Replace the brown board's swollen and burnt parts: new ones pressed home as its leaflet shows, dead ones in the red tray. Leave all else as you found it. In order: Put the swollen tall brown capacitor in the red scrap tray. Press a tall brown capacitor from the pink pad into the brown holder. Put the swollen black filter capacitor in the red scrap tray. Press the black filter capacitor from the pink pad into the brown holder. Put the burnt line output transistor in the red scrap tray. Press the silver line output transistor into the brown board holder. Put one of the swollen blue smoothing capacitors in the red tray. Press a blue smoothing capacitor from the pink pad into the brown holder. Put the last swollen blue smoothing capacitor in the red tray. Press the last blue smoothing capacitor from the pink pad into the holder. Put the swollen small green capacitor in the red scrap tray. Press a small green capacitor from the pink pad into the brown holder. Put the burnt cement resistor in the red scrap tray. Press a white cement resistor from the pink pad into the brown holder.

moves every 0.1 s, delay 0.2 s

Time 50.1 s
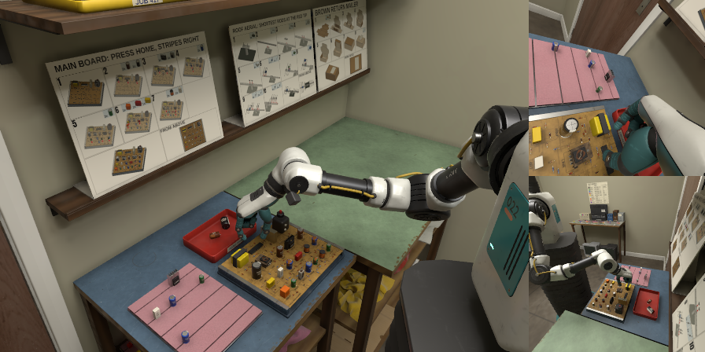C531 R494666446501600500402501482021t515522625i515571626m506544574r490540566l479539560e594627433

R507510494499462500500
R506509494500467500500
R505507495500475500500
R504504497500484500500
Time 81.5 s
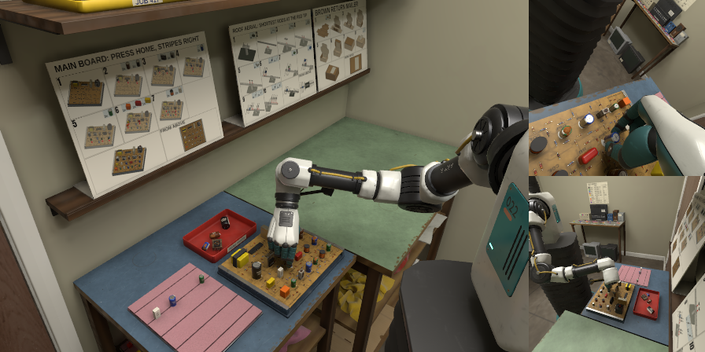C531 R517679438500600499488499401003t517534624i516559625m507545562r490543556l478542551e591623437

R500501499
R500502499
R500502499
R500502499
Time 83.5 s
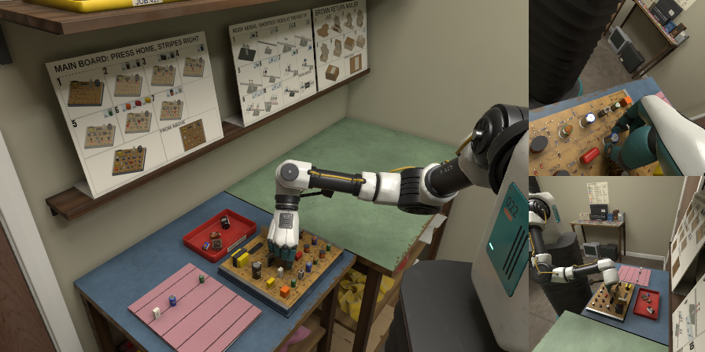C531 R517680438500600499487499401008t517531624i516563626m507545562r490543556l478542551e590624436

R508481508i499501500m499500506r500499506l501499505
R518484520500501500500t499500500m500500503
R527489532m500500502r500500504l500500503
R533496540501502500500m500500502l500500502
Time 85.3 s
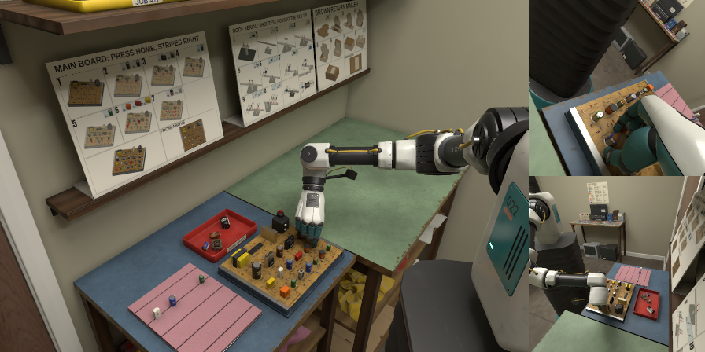C531 R536681461500600500484500401014t515526625i515567626m506543574r490540566l479539560e602607449

Rt500505500i501493500
Rt500505500i501494500
R500497499t500502499i500496499
Rt500507497i501492496m500500498r500500498l500501499
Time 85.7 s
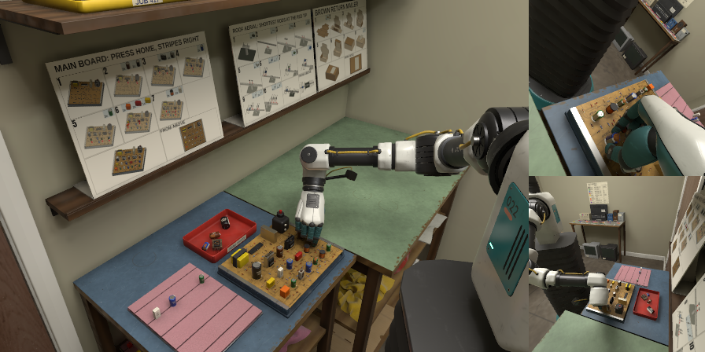C531 R536681461500600500484500401005t515532625i516560626m506543575r490540566l479539560e601607449

R500497499t501513495i502487494m500500497r500500497l500500497
R500493499t502515495i503485494
R499488499t501514496m500500497r500500497l501500497
R495482500500504500500m500500497r500500497l501501497
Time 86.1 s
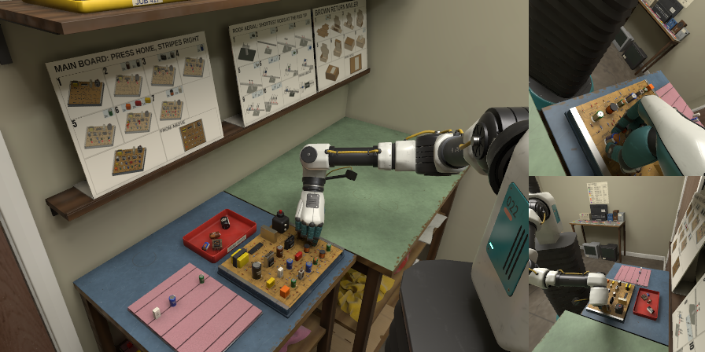C531 R536681461500600500484500401003t515533624i516559625m507544573r490540565l479539559e601607449

R489475502500509500500m500500497r500500497
R477472506500517500500m500500497r500500497l500500498
R466474509500524500500t502513496m500500497r500500497l500500498
R457479511500531500500
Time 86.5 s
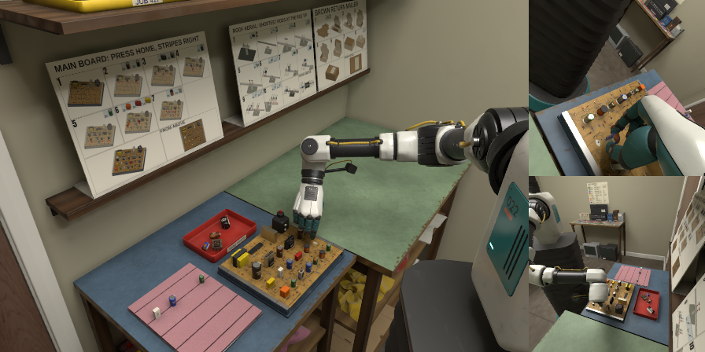C531 R534674462500600500478500402003t515533624i517559625m507544569r490540561l479540555e602601453

R451486512500535500500m500500497r500501498l500501498
R449494513500537501500
R449501513501537501500m500500497r499501498
R449509514501538500500
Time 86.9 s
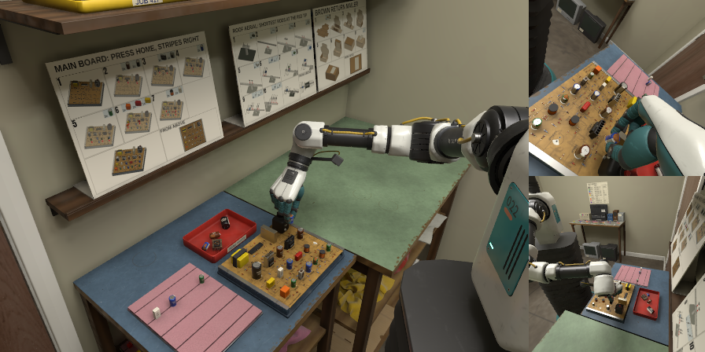C531 R516665467501600500439500421003t515533624i517559625m507544566r491540558l479540553e597602452

R448516513501538500500m500501498r499501499l500501499
R450522513501536501500
R453526512502534501500
R462526509502528500500i501487496r500502499
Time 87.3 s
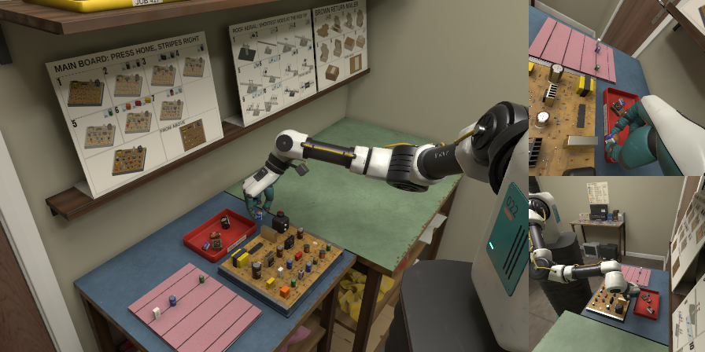C531 R494669474501600499406500466003t515533624i517559625m507544563r490541557l479541551e583616443

R472522505502520500500
R484518503502512500500
R494514500502506500500
R500509499
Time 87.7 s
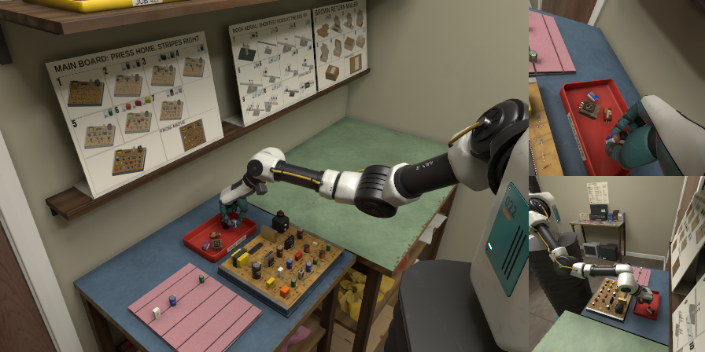C531 R477680479500600498400500507004t515533624i516559625m507545562r490543556l478542551e564621431

R501505498
R501501499
hold
hold
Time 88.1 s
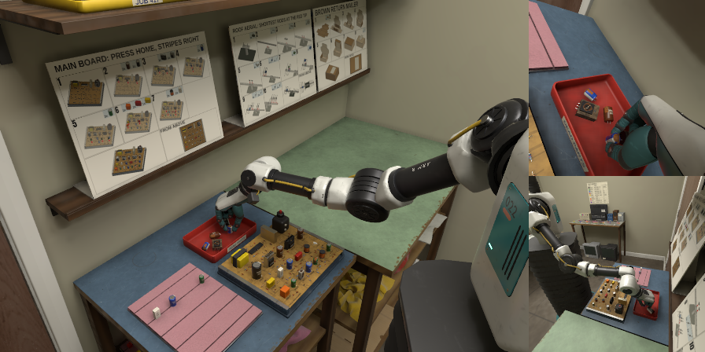C531 R475685479500600500401500512004t515533624i516559626m507545562r490543556l478542551e560622428

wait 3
R502498499
hold
R502497499
hold
hold
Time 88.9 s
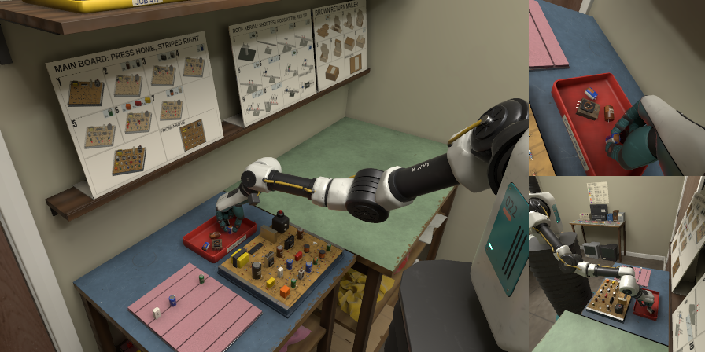C531 R475685479500600500401500512004t515533624i516559626m507545562r490543556l478542551e560622428

Rt502510497i502490496
R501497498t501503499i501496499
R501496498t500499500i500501500
R501495499t499497500i499503500
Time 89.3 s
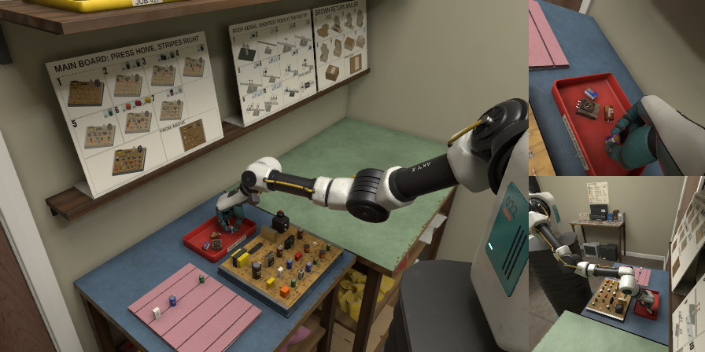C531 R475685479500600500401500512004t516533624i516559625m507545562r490543556l478542551e560622428

R501493499t500495500i499505500
R500489497t499494500i499507500m500499505r500498504l500499504
R498485492500503500500t500497500i500505500m500499504l500499503
R495482484500508500500i500502500m500499508r500498507l501498506
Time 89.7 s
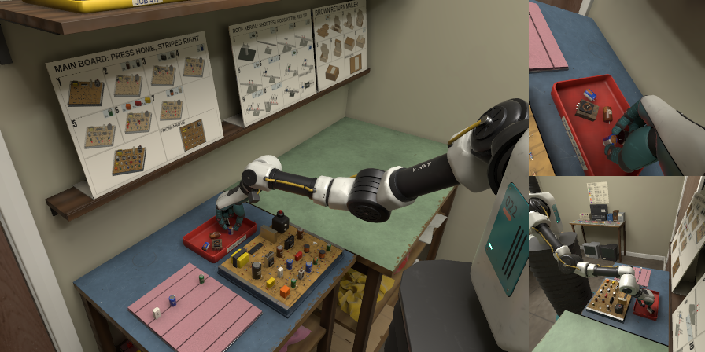C531 R475683479500600500401500512010t515529624i515563626m507545563r490543556l478542551e561622428

R489484469500515500500r500500504l500499503
R483487456500522500500r500500504l500500503
R478491446500527500500m499500502r500500502l500500502
R475493441500530500500m499500502r500500502
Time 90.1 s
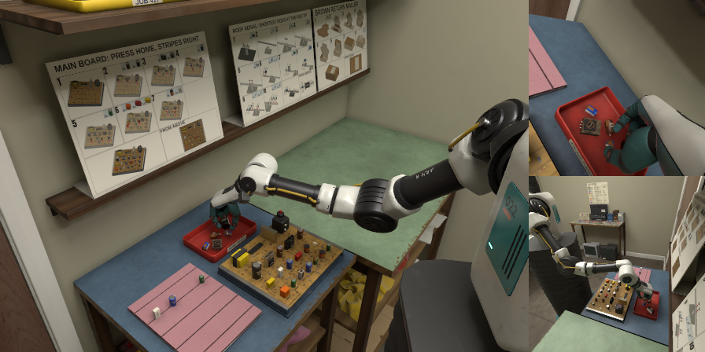C531 R472677470500600500404500528013t515527624i515567626m507543571r490541563l478539557e564626425

R474496438500532500500m500500502r500500502
R474498438500533499500m500500502l501500501
R473500436500534499500r500499501
R473500436501533500500
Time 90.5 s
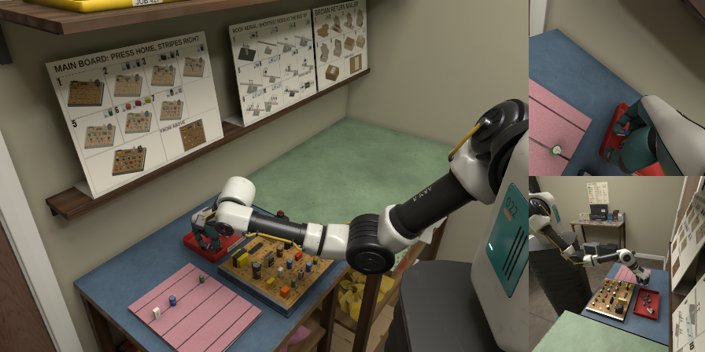C531 R461676445500600499427501568013t515527624i515567626m506543573r490541565l478539558e555634402

R476501441501530500500
R479501449501526500500
R485500463501519500500
R492500476500512500500
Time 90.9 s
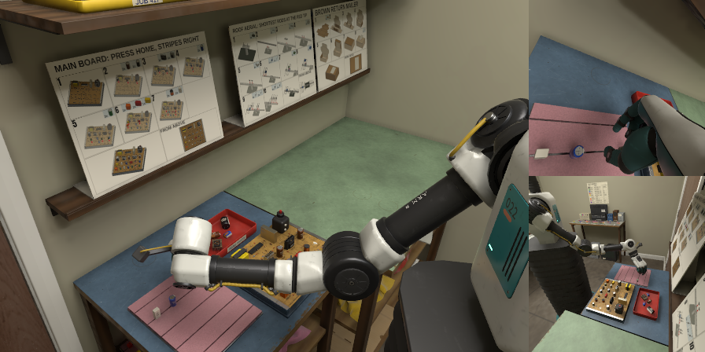C531 R450676419500600500465500594013t515527624i515567626m506543574r490540566l479539559e539627379

R497499489
hold
hold
R501498499500500500500
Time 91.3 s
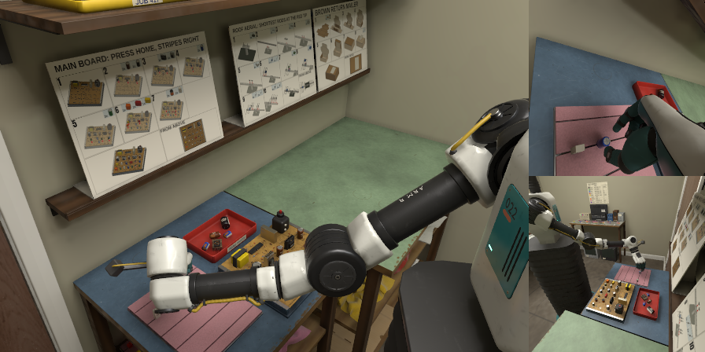C531 R446677411500600500480500598013t515527624i515567626m506543574r490540566l479539559e531618374

hold
R500500499
R500502499
R501505499500501500500
R502508499
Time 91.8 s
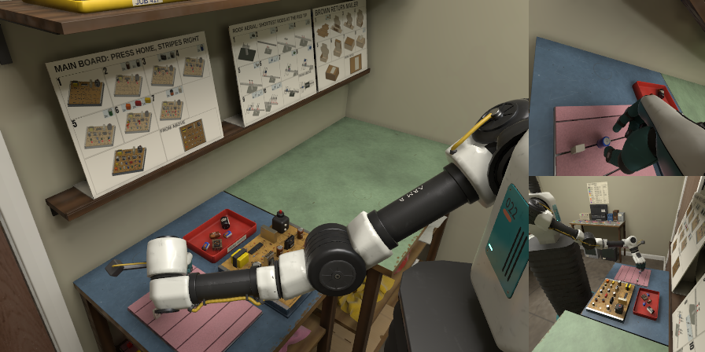C531 R446677411500600500480500598013t515527624i515567626m506543574r490540566l479539559e530617374

R501509499
R501509499
R501508499
R501505499500501500500
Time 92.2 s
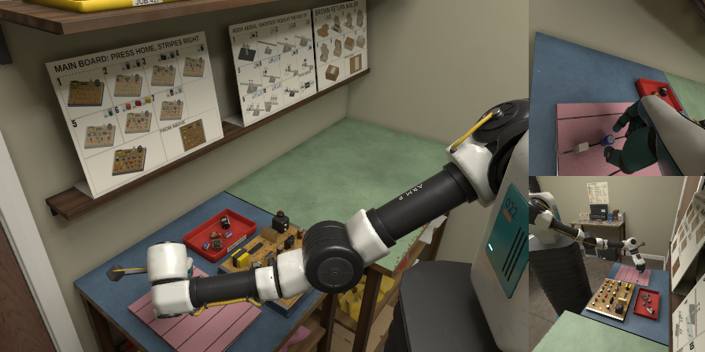C531 R446681411500600500481500598013t515527624i515567626m506543574r490540566l479539559e529616374

R501502500
hold
R501499499
hold
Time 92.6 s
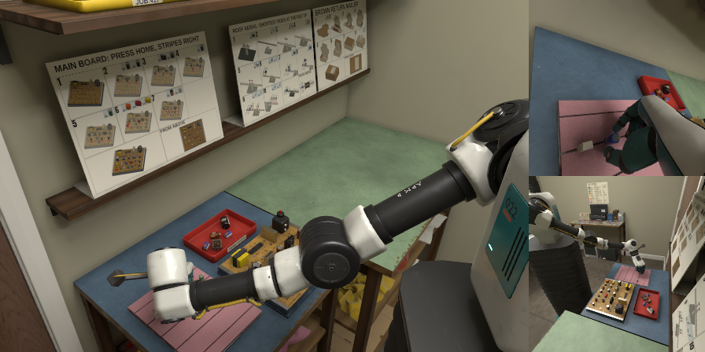C531 R446684411500600500481500598013t515527624i515567626m506543574r490540566l479539559e528614375

hold
Rt500505500i500494500
hold
Ri501494500
Rt500504500i501493500
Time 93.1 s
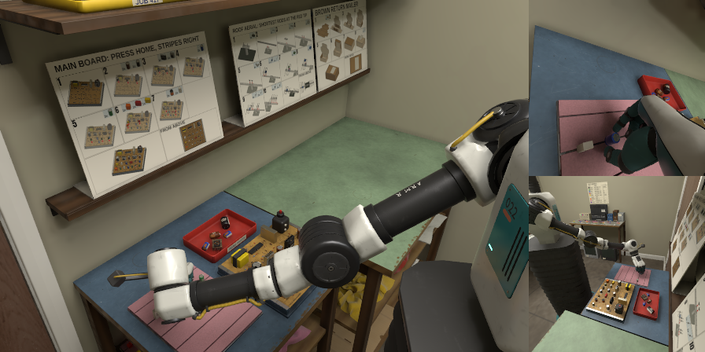C531 R446684411500600500481500598012t515528624i515566626m506543574r490540566l479539559e528614375

Rt500504500i501494500
Rt500501500i500496499
Rt500508497i501492496m500500499r500500499l500500499
Rt501514495i502486494m500500497r500500497l500500497
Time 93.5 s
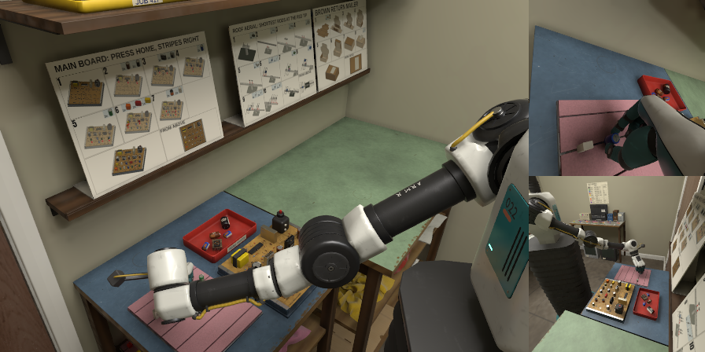C531 R446684411500600500481500598005t515532625i516560627m506543574r490540566l479539559e528614375

R501497499t502516494i503485494
R501494499m500500497r500500497
R501492499m500500497r500500497l501501498
R501490499m500500497l501501498
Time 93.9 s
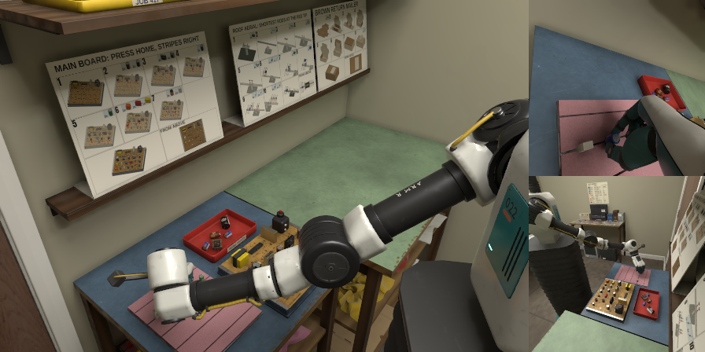C531 R446684411500600500482500598003t515533624i516558625m506543572r490540563l479540557e528614375

R501489499m500500497r500500497l501501498
R501491499m500500497r500501497l500500498
R501494499
R501496499m500500497r500501497l500500498
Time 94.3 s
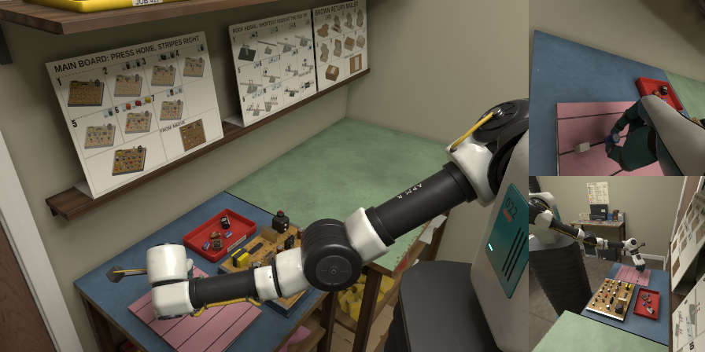C531 R446681411500600500482500598003t515533624i517558625m506543568r490540560l479541554e529616374

hold
hold
R502495500m500501498r500501499l500501499
R506492502
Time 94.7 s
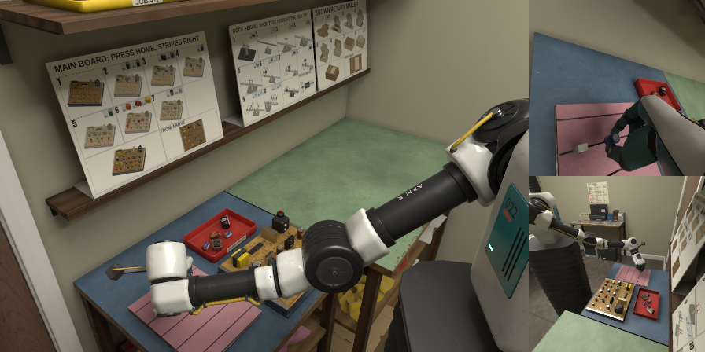C531 R446680411500600500481500598003t515533624i517558625m506544565r490541557l479541552e529616374

R515490507
R527488514r499501499
R538486520
R544486524501500499500
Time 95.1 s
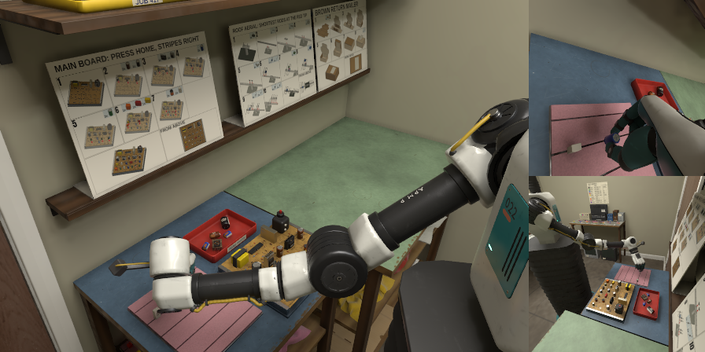C531 R449678412500600500481500598003t515533624i517558625m506544563r490542556l478542551e533620374

R549486527
R555486530
R558487531501500499500
R559488532
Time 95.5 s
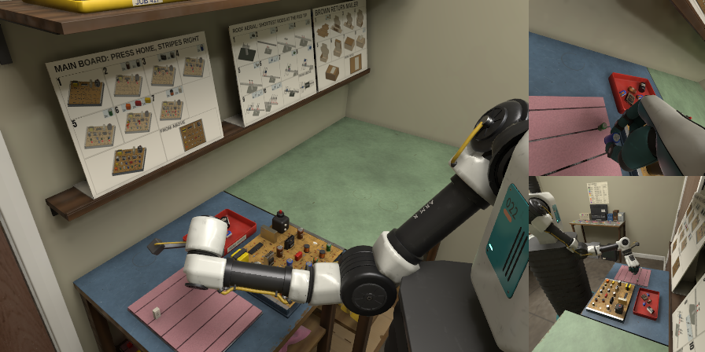C531 R467672423501600500481500598003t515533624i517558625m506544563r490542556l478542551e549634377

R560490533501501499500
R559494533
R559498533
R559501532501500499500
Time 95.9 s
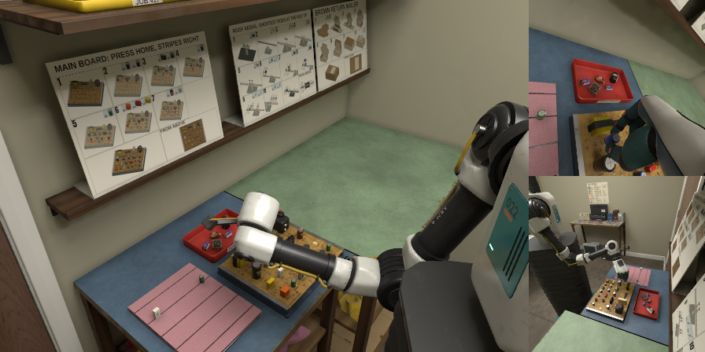C531 R493668437501600501482499598003t515533624i517558625m506544563r490542556l478542551e570643387

R558504532
R556508531t503514496m500501500r500501500
R548510526501501499500
R537512519
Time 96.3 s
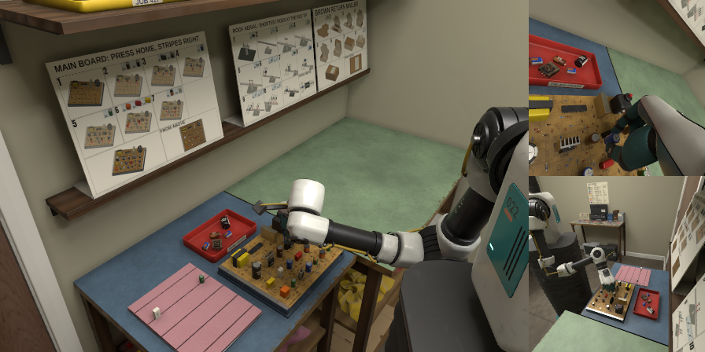C531 R519669452502600502482498598003t515533624i517558625m506545563r490542556l478542551e599641408

R523513512500500499500
R511513506
R503510502
R500507499
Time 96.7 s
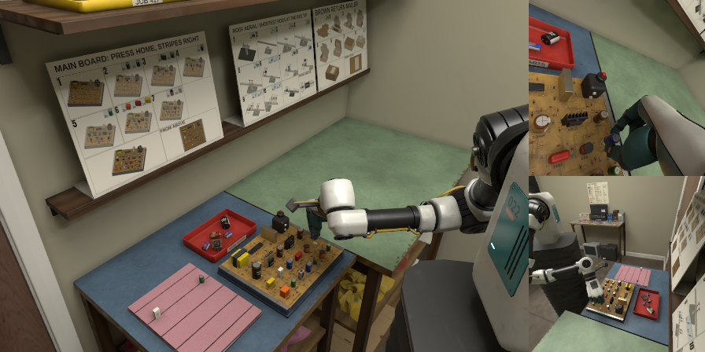C531 R536675461503600503482498598004t517533624i517558625m506545563r490543556l478542551e620627426

R499503499
hold
hold
hold
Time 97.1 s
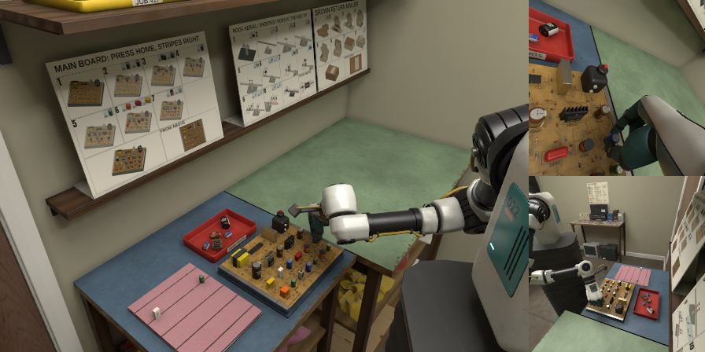C531 R537678462503600503482498598004t517533624i517558625m506545563r490543556l478542551e620628424

R499499499
hold
R497500499
hold
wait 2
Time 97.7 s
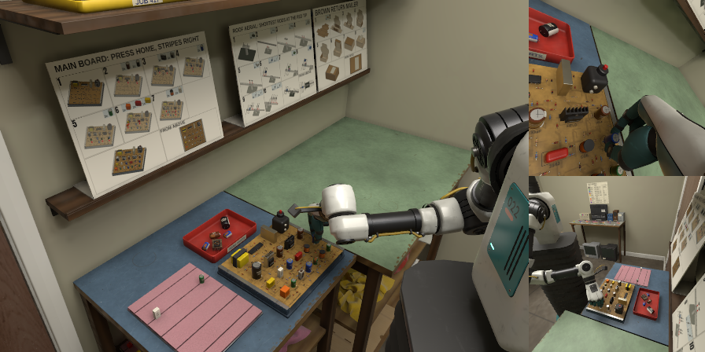C531 R537679462503600503482498598004t517533624i517558625m506545563r490543556l478542551e620629424

R500499499500499500500
R500499499500497500500
R500499499500496500500
hold
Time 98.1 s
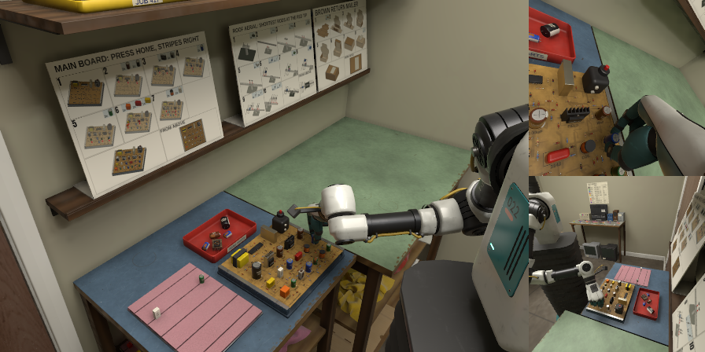C531 R536679462503600503481498598004t517533624i517558625m506545563r490543556l478542551e620629424

R499499500
hold
R499500499
R499501499
R499502499
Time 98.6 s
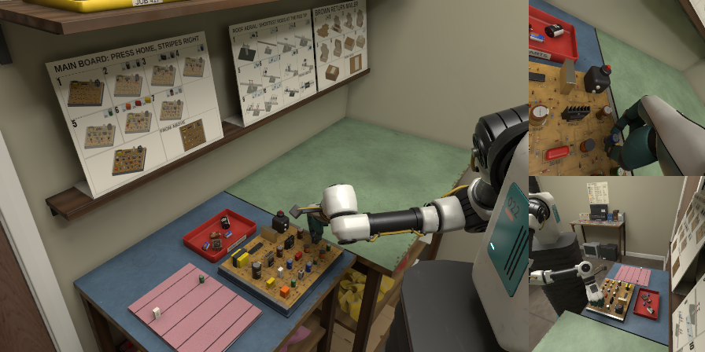C531 R537679462503600503478498598004t517533624i517558625m506545563r490543556l478542551e621627425

R499502499
R500503499
R499503499
R499503499
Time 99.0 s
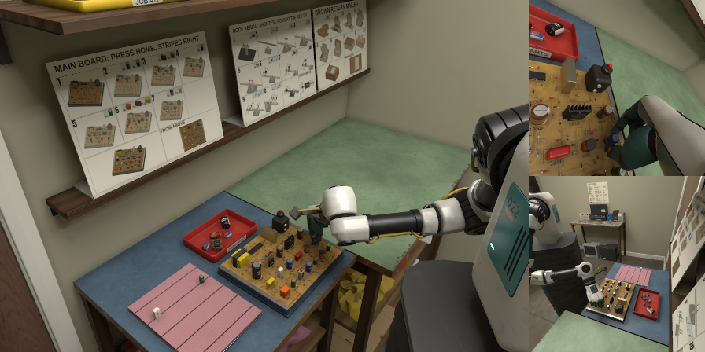C531 R536680462503600503478498598004t517533624i517558625m506545563r490543556l478542551e621628424

R499502499
R499499499
hold
hold
